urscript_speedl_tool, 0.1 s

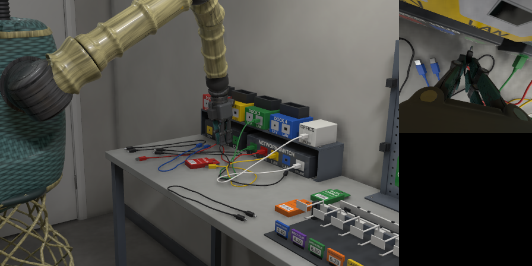R 93 563 1904, 12 99 8, 56 0 -83, 11. Base. Camera 1413, 0 27 96, 100 0 0

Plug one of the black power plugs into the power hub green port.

speedl(in_tool([0.000, 0.000, 0.000, 0.00, 0.00, 0.00]), a=5)
rq_move(255)
set_base([0.000, 0.000, 0.00])
